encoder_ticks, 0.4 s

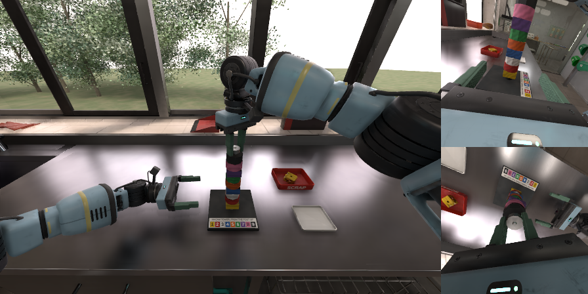R joints 129 9 -89 63 -75 102 -160, 553 -45 281, 0 0 -100, -58 81 0, 30. L joints 89 43 -91 81 3 49 -114, 545 86 115, 6 -100 0, -100 -6 0, 110. Torso joints 461. Base. Camera 170 0 512, 86 0 -50, 0 -100 0
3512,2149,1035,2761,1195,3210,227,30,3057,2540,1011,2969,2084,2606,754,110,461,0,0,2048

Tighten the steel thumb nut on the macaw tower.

3517,2149,1026,2759,1204,3206,419,0,3057,2540,1011,2969,2084,2606,754,110,461,0,0,2048
